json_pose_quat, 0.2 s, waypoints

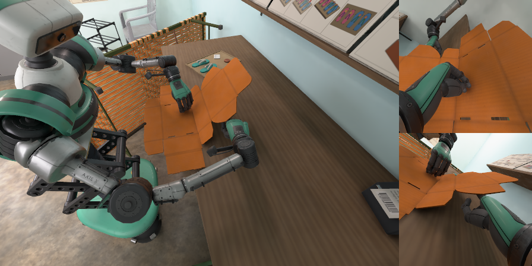R 633 -157 823, 9 46 -88, 16 87 47, 0, tips 39 83 86, 26 144 96, 6 40 64, -10 38 58, -22 38 54. L 474 51 815, 6 -11 -99, -24 96 -12, 0, tips 13 -59 118, 21 -49 123, 4 -43 121, -13 -51 121, -27 -53 109. Base. Camera 428 -594 1369, 12 65 -75, 97 -24 -4
{"right": {"position": [0.633, -0.157, 0.823], "rotation": [0.024, 0.089, 0.966, 0.242], "gripper": 0.000, "thumb": [0.039, 0.083, 0.086], "index": [0.026, 0.144, 0.096], "middle": [0.006, 0.040, 0.064], "ring": [-0.010, 0.038, 0.058], "little": [-0.022, 0.038, 0.054]}, "left": {"position": [0.474, 0.051, 0.815], "rotation": [0.021, -0.121, 0.991, -0.056], "gripper": 0.000, "thumb": [0.013, -0.059, 0.118], "index": [0.021, -0.049, 0.123], "middle": [0.004, -0.043, 0.121], "ring": [-0.013, -0.051, 0.121], "little": [-0.027, -0.053, 0.109]}, "base": [0.000, 0.000, 0.000]}

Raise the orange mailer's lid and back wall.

{"right": {"position": [0.633, -0.157, 0.824], "rotation": [0.025, 0.087, 0.966, 0.241], "index": [0.027, 0.143, 0.097]}, "left": {"position": [0.474, 0.051, 0.812], "rotation": [0.024, -0.121, 0.991, -0.056], "thumb": [0.015, -0.043, 0.123], "index": [0.021, -0.053, 0.125], "middle": [0.004, -0.053, 0.125], "ring": [-0.013, -0.054, 0.121], "little": [-0.027, -0.057, 0.109]}}
